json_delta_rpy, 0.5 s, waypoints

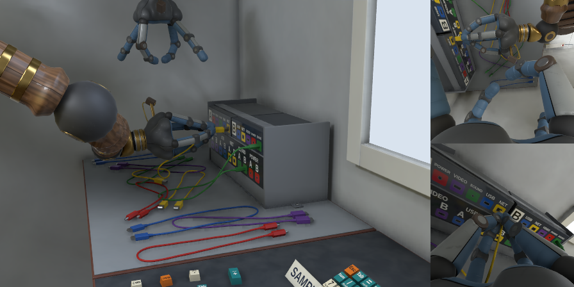R 793 154 953, 100 -1 8, 1 -98 -22, 0, tips 0 -8 180, 6 1 182, -1 11 179, -13 -3 179. L 675 207 1138, 0 0 -100, -76 -65 0, 23, tips 0 21 163, 146 0 157, 0 -21 162, -146 0 158. Base. Camera 460 -1056 1209, 27 93 -23, 96 -29 -3

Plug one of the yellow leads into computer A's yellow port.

{"right": {"position": {"x": 8.0, "y": -0.9, "z": -2.2}, "rotation": {"roll": 0.0, "pitch": -0.1, "yaw": 0.0}, "thumb": {"thumb_x": 0.0, "thumb_y": 11.0, "thumb_z": -6.0}, "index": {"index_x": -16.0, "index_y": -1.0, "index_z": -9.0}, "middle": {"middle_x": 1.0, "middle_y": -13.0, "middle_z": -7.0}, "ring": {"ring_x": 13.0, "ring_y": 3.0, "ring_z": -7.0}}, "left": {"position": {"x": -0.7, "y": 0.3, "z": 0.4}, "thumb": {"thumb_x": 0.0, "thumb_y": 0.1, "thumb_z": 0.0}, "index": {"index_x": 0.1, "index_y": 0.0, "index_z": -0.1}, "middle": {"middle_x": 0.1, "middle_y": -0.3, "middle_z": 0.2}, "ring": {"ring_x": -0.4, "ring_y": 0.0, "ring_z": 0.2}}, "base": {"forward": -0.6, "left": 0.1, "turn_left": 0.0}}
